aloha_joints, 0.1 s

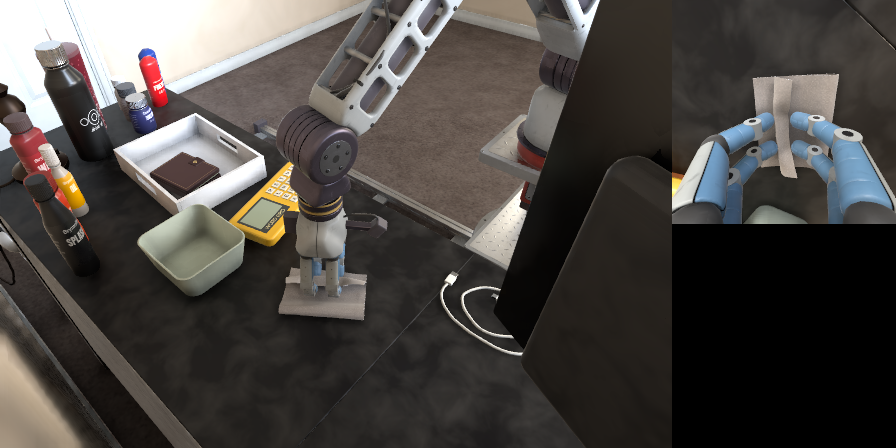R joints 11 40 91 0 48 -46, 913 -121 24, 1 0 -100, 82 57 0, 17, tips 18 -18 146, 18 15 145, -18 16 146, -18 -16 145. Torso joints 317. Camera 1242 219 590, -53 -50 -69, -67 74 -3
[0.198, 0.705, 1.591, 0.001, 0.841, -0.804, 0.13, 0.018, -0.018, 0.146, 0.018, 0.015, 0.145, -0.018, 0.016, 0.146, -0.018, -0.016, 0.145, 0.317]

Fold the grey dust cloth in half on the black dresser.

[0.216, 0.692, 1.626, 0.001, 0.819, -0.823, 0.14, 0.018, -0.017, 0.146, 0.018, 0.015, 0.146, -0.018, 0.017, 0.147, -0.018, -0.017, 0.146, 0.317]
